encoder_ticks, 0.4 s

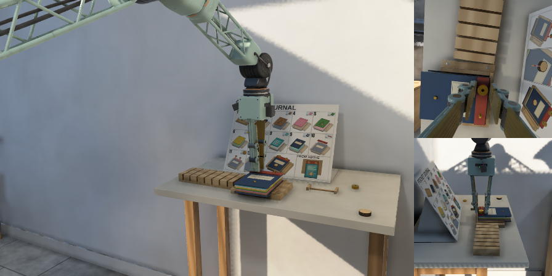R joints 15 62 62 0 56 -103, 1003 -266 83, 0 0 -100, 100 -4 0, 30. Torso joints 157. Base. Camera -139 -732 423, 85 50 -19, 50 -87 -4
2223,2755,2757,2050,2681,876,30,157,0,0,2048

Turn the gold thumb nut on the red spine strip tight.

2223,2755,2756,2050,2682,598,30,157,0,0,2048
